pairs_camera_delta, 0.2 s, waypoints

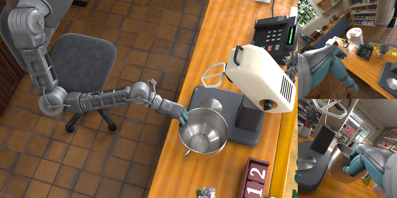R 142 86 1553, 46 58 68, 79 9 -61, 0, tips 17 37 123, 20 53 124, 5 50 123, -13 50 121. L 177 -528 1341, 5 68 74, -76 50 -41, 96, tips 15 12 123, 21 -106 124, 4 -106 125, -13 -107 122. Camera 1593, -6 -48 -87

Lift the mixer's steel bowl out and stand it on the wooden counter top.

R: position x=-4 y=+45 z=-5 rotation rx=-0.2 ry=+1.9 rz=+2.9 thumb thumb_x=-2 thumb_y=+35 thumb_z=-19 index index_x=-1 index_y=-19 index_z=-10 middle middle_x=+0 middle_y=-6 middle_z=-4 ring ring_x=+2 ring_y=-8 ring_z=-4 | L: position x=+0 y=+0 z=+0
